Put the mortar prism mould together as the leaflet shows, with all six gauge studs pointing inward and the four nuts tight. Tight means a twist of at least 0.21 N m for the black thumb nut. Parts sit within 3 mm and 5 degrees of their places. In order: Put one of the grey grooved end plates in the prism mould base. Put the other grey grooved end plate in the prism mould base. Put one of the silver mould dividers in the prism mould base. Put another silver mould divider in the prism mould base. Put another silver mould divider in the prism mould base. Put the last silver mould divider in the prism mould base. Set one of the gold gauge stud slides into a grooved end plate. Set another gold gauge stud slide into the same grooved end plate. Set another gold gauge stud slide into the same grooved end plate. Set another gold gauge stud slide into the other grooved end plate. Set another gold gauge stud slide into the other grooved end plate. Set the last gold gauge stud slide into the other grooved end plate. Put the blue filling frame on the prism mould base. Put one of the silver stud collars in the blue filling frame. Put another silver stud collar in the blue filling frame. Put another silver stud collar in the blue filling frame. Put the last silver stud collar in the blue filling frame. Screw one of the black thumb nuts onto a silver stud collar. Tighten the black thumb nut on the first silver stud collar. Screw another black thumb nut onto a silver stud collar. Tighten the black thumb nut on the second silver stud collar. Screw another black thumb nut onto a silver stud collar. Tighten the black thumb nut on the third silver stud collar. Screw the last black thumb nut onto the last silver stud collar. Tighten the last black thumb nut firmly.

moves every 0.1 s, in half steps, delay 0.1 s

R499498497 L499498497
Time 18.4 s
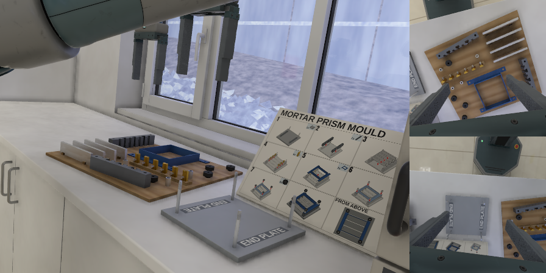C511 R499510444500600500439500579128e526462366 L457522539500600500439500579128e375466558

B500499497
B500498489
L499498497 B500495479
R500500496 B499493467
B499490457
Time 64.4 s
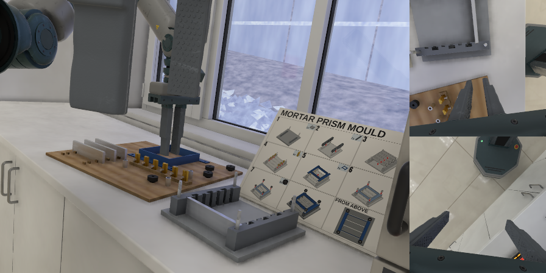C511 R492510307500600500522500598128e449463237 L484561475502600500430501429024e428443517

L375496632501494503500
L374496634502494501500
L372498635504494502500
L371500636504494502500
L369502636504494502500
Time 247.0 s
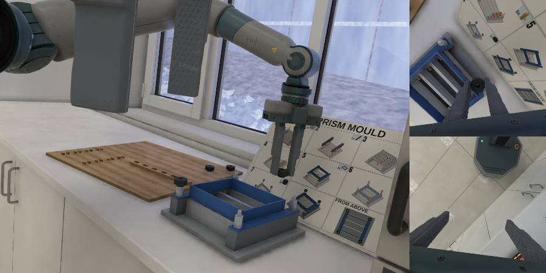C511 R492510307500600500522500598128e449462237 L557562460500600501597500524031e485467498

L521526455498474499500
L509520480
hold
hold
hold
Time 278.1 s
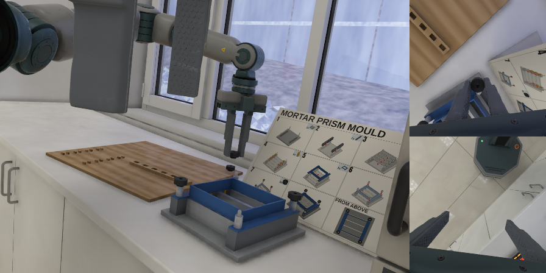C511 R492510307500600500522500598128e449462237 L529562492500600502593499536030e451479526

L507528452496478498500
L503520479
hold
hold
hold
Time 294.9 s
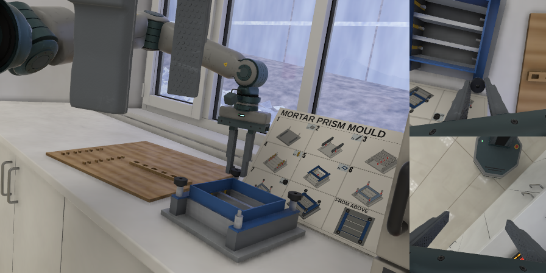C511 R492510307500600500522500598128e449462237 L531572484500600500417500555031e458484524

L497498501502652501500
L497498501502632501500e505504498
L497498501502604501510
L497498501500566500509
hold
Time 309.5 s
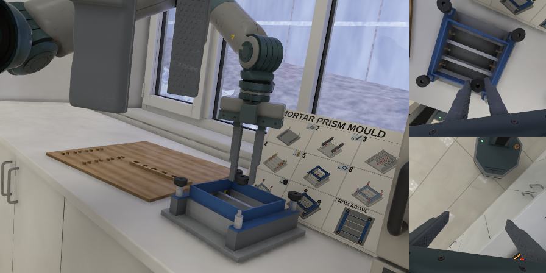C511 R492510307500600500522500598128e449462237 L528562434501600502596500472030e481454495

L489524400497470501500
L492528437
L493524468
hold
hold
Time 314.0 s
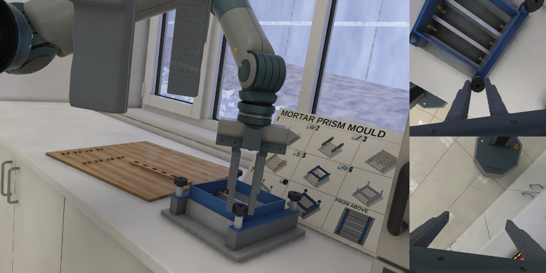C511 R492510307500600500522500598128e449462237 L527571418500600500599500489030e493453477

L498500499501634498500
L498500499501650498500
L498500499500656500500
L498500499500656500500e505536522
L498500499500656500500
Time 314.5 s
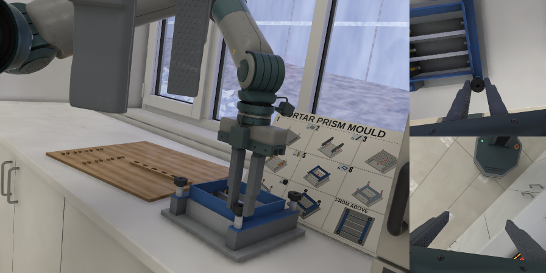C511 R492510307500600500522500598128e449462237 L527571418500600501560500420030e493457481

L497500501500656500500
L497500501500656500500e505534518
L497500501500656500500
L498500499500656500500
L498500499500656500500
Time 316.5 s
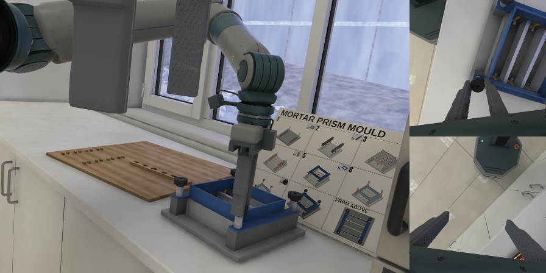C511 R492510307500600500522500598128e449462237 L527571418500600500544500590030e494471490

hold
hold
L497498501501500498500
L497498501501462498500
L497498501500416500500
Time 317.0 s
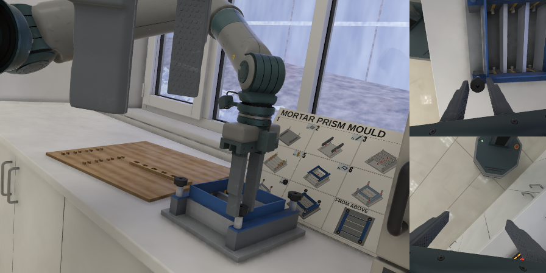C511 R492510307500600500522500598128e449462237 L527572418500600500567500574040e494468488

L498498499500376500500e503488488
L498498499500356500500
L496498498500350500500
L496498498498348499500e502482486
L497498501498346499500
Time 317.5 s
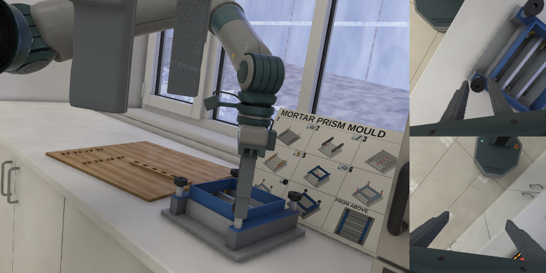C511 R492510307500600500522500598128e449462237 L527572418501600500498500600040e494465486

L498498499498346499500
L497498501499346502500
L498498499499346502500e502478481
L498496499498346499500
L497498501500346500500
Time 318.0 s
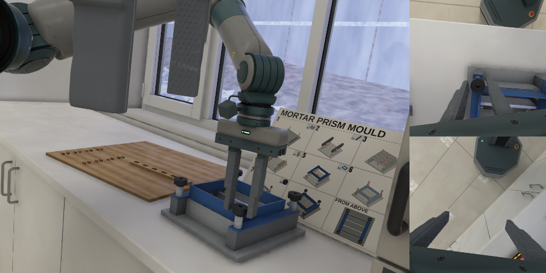C511 R492510307500600500522500598128e449462237 L527572418500600500412500547040e494460483

L497498501498346499500e500474476
L497498501500346500500
L498498499500346500500
L498498499500346500500e501468465
L498498499500346500500
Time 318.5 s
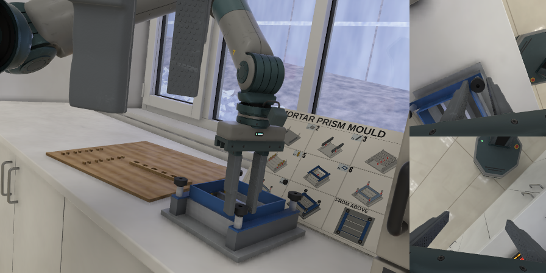C511 R492510307500600500522500598128e449462237 L527572418500600500416500446040e493454478

L497498501500346500500
L498496499500348500500
L497498501500348500500e500468458
L498498499501348498500e501478470
L497498501501346498500e502492486
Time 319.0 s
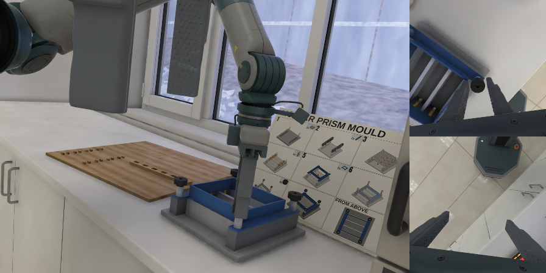C511 R492510307500600500522500598128e449462237 L527572418500600500506500400040e492446470

L497498501500346500500e503500495
L497498501498348499500e503504497
L497498501498384499500
L498498499500430500500e505504498
hold
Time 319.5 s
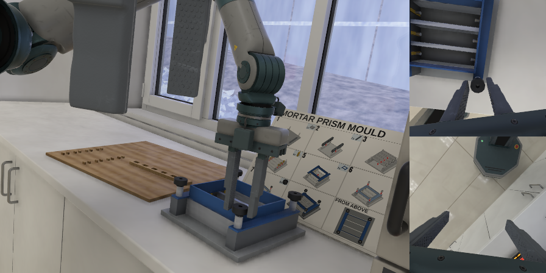C511 R492510307500600500522500598128e449462237 L527572418501600500589499453040e492444469

hold
hold
hold
L497498501500500500460
hold
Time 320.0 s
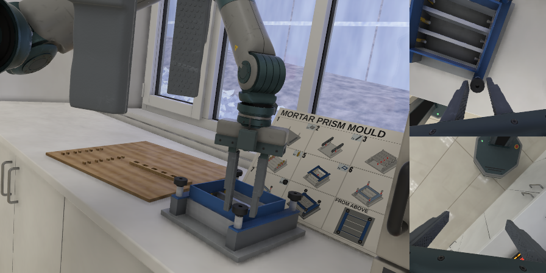C511 R492510307500600500522500598128e449462237 L527572418500600500594500465040e492444468

hold
hold
L498498499500520500500e505516513
L498498499500564500500
L498498499500612500500e507544543
L498498499500644500500
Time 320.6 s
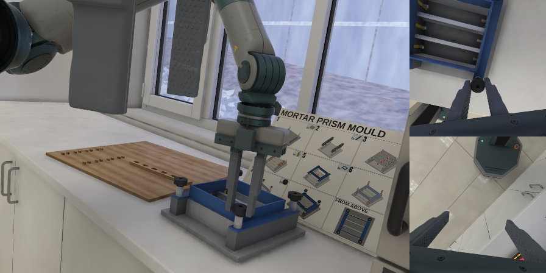C511 R492510307500600500522500598128e449462237 L527572418500600500586500450031e492446470

L498498499500656500500
L498498499500660500500
L498498499500660500500e506544534
L498498499500660500500
L498498499500656500500
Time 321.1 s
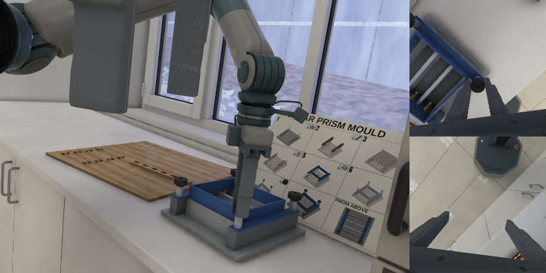C511 R492510307500600500522500598128e449462237 L527572418500600500497500400031e493454478

L498498499500656500500
L498498499501654498500e506534520
L497498501501654498500
L497498501501654498500
L497498501501654498500
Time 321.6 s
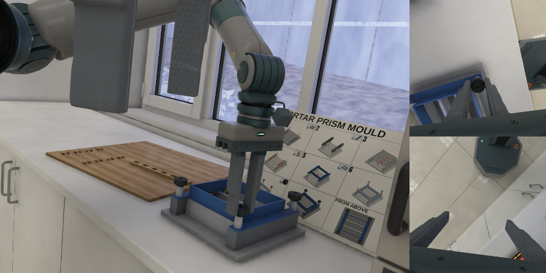C511 R492510307500600500522500598128e449462237 L527572418500600500411500455031e494461484

L497498501501654498500e503524512
L497498501501654498500
L497498501501654498500e504526511
L497498501501654498500
L497498501501654498500e505526509
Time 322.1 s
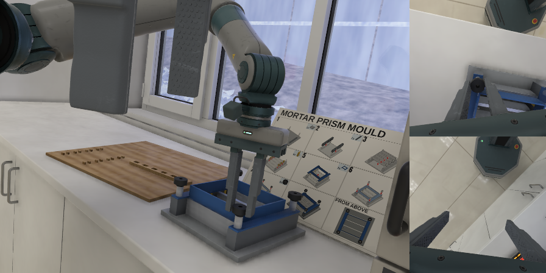C511 R492510307500600500522500598128e449462237 L527572418500600500417500556031e494465486

L497498501501654498500
L497498501501654498500
L497498501500654500500e504520506
L497498501500654500500
L497498501500640500500
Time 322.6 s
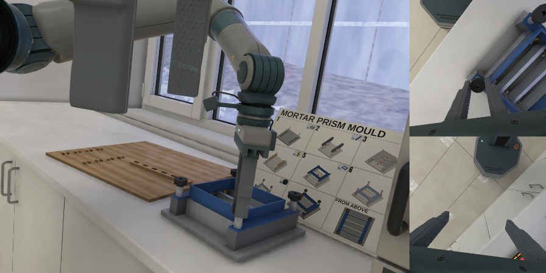C511 R492510307500600500522500598128e449462237 L527572418500600500508500600031e494469488

L498498499500614500500e504486486
L498498499500578500510e503474479
L498498499500544500509
hold
hold
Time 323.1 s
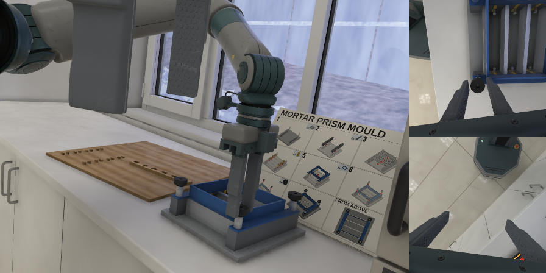C511 R492510307500600500522500598128e449462237 L527572418500600500567500575040e494467487

L497498501500476500500
L497498501500430500500
L497498501500386500500
L496498498500360500500e503482484
L496498498500350500500
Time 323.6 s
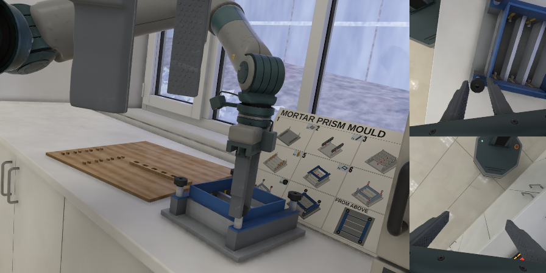C511 R492510307500600500522500598128e449462237 L527572418500600500535500594040e494465486

L498498499500346500500
L498498499500346500500e502478481
L497498501500346500500
L498498499500346500500
L498498499500346500500e501476478
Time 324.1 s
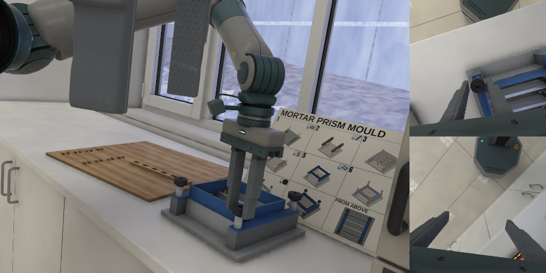C511 R492510307500600500522500598128e449462237 L527572418500600500436500577040e494460483

L496498498498346499500
L496496500498346499500
L496496498498346499500
L497498501500346500500e503468466
L498498499500346500500
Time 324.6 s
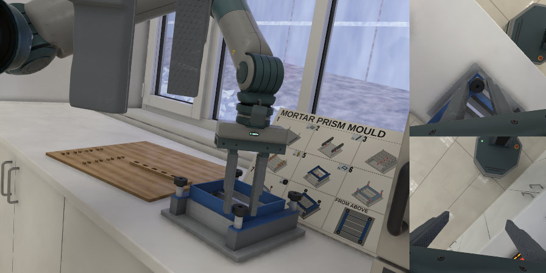C511 R492510307500600500522500598128e449462237 L526572418500600499402500481040e493454479

L498498499500348500500
L498498499500348500500
L497498501500346500500e499466453
L497498501500346500500e501476465
L499496502500346500500e501488478
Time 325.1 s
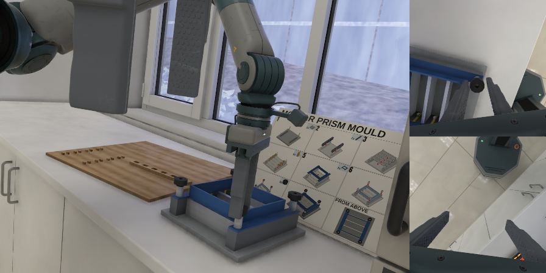C511 R492510307500600500522500598128e449462237 L526572418500600500469500405040e493447471

L497498501500346500500e503496488
L497498501500346500500e504502495
L498498499500346500500e505504498
L498498499500346500500e505506498
L498498499500372500500e504504495
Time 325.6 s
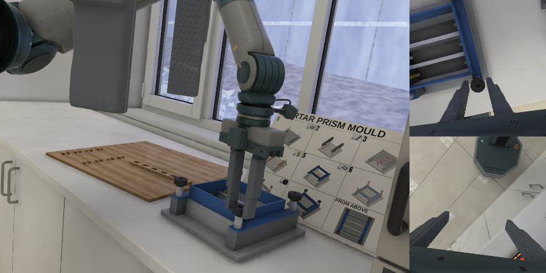C511 R492510307500600500522500598128e449462237 L527572418500600500568500426040e492444468

L497498501500418500500
hold
hold
hold
hold
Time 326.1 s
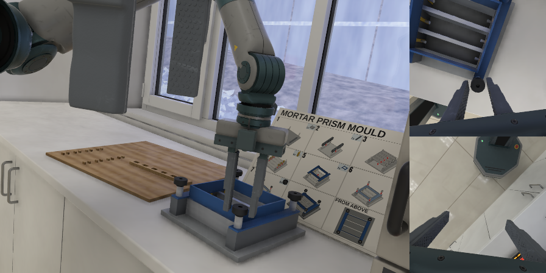C511 R492510307500600500522500598128e449462237 L527572418500600500594500465040e492444468

L498498499500500500460
hold
hold
hold
L496500500500508500500e505514509
L497500501500548500500e508534530
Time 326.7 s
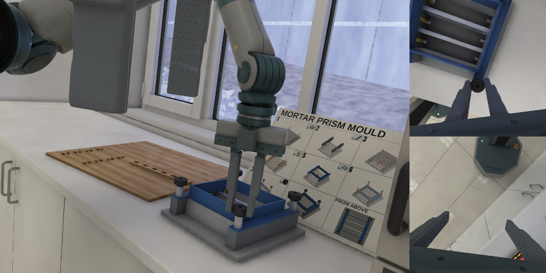C511 R492510307500600500522500598128e449462237 L527572418500600500594500465030e492444468

L497500501500598500500
L497500501500636500500
L497500501500654500500
L497500501500658500500e507546538
L497500501500658500500
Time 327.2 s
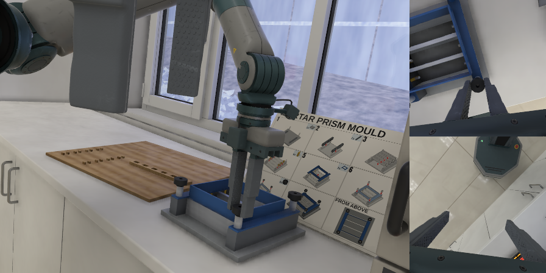C511 R492510307500600500522500598128e449462237 L527572418500600500547500411030e493450475

L497500501500656500500
L497500501500654500500e506536525
L497500501501654498500
L498500499501654498500e506536520
L498500499501654498500
